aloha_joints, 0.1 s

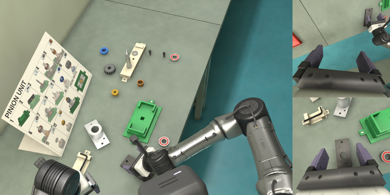R joints 58 55 -88 112 17 -57 -102, 542 -260 80, 71 3 -71, 4 -100 0, 78. L joints 99 19 -78 96 98 -99 -117, 492 6 399, 4 -8 -100, -29 -96 6, 94. Torso joints 451. Base. Camera 132 100 1285, 37 -42 -83, -81 -59 -6
[1.721, 0.324, -1.363, 1.684, 1.717, -1.724, -2.041, 1.00, 1.005, 0.957, -1.536, 1.962, 0.295, -1.001, -1.776, 0.83, 0.451, 0.000, 0.000, 0.000]

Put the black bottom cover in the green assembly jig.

[1.721, 0.323, -1.363, 1.684, 1.717, -1.724, -2.041, 1.00, 0.952, 0.924, -1.543, 1.897, 0.234, -0.968, -1.739, 0.83, 0.451, 0.000, 0.000, 0.000]
